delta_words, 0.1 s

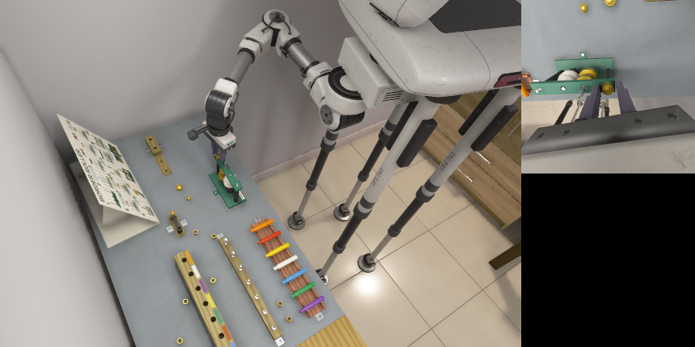R -48 938 752, 0 100 0, -66 0 75, 29. Base. Camera 1056, 8 81 59, 100 -10 0

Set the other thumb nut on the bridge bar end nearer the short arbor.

R right 0 ccw 27 B500500500
